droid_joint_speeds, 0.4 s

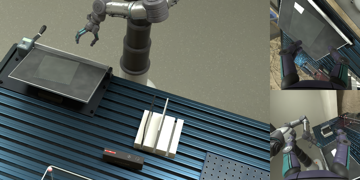R joints 148 63 8 53 28 -109 9, 314 -353 468, 17 98 -7, 94 -18 -27, 83, tips 0 -50 96, 8 49 97, -8 49 97. L joints 95 -10 69 93 63 59 -121, 302 -137 184, 39 -29 -87, -45 77 -45, 52, tips 0 33 96, 8 -31 97, -8 -31 97. Torso joints 422. Camera 1446 368 1500, -60 -14 -79, -32 94 7

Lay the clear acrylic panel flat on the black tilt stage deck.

done
